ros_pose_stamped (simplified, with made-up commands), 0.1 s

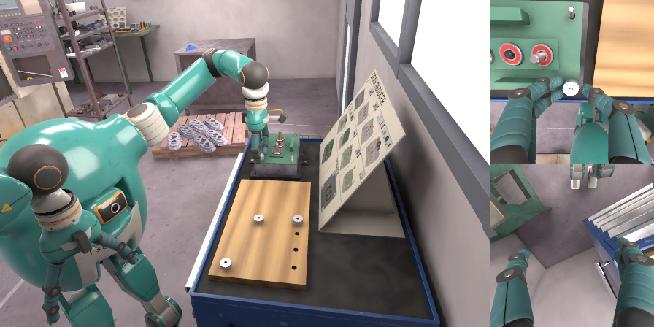R 367 -149 1074, 0 0 -100, 0 100 0, 126, tips 0 -75 146, 12 74 147, -12 74 147. L 338 402 1040, 0 0 -100, 40 -92 0, 26, tips 0 22 146, 12 -22 146, -12 -21 147. Base. Camera 842 -281 1534, -54 66 -52, 80 59 -8
right_pose: {position: {x: 0.3670, y: -0.1494, z: 1.0737}, orientation: {x: 0.000, y: 1.000, z: 0.000, w: 0.001}}
right_gripper: {position: 0.1261}
right_thumb: {thumb_x: 0.0000, thumb_y: -0.0749, thumb_z: 0.1456}
right_index: {index_x: 0.0115, index_y: 0.0737, index_z: 0.1467}
right_middle: {middle_x: -0.0115, middle_y: 0.0737, middle_z: 0.1467}
left_pose: {position: {x: 0.3376, y: 0.4024, z: 1.0397}, orientation: {x: 0.979, y: 0.202, z: 0.000, w: 0.000}}
left_gripper: {position: 0.0264}
left_thumb: {thumb_x: 0.0000, thumb_y: 0.0220, thumb_z: 0.1460}
left_index: {index_x: 0.0115, index_y: -0.0218, index_z: 0.1464}
left_middle: {middle_x: -0.0115, middle_y: -0.0213, middle_z: 0.1467}
base: {forward: 0.0000, left: 0.0000, turn_left: 0.000}

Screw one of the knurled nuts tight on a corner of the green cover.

right_pose: {position: {x: 0.3671, y: -0.1494, z: 1.0733}, orientation: {x: 0.000, y: 1.000, z: 0.000, w: 0.001}}
left_pose: {position: {x: 0.3383, y: 0.4031, z: 1.0397}, orientation: {x: 0.903, y: 0.429, z: 0.000, w: 0.000}}
left_gripper: {position: 0.0267}
left_thumb: {thumb_x: 0.0000, thumb_y: 0.0221, thumb_z: 0.1459}
left_index: {index_x: 0.0115, index_y: -0.0214, index_z: 0.1463}
left_middle: {middle_x: -0.0115, middle_y: -0.0211, middle_z: 0.1466}
